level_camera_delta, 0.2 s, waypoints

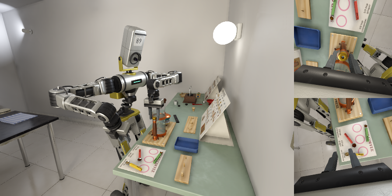R -127 371 632, 20 86 47, 93 -1 -38, 35. L 30 348 831, 0 100 0, -90 0 43, 36. Base. Camera 1314, -1 26 97, 100 5 0

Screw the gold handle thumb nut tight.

R500500500500500501500 L500499499500499500502 B500500500
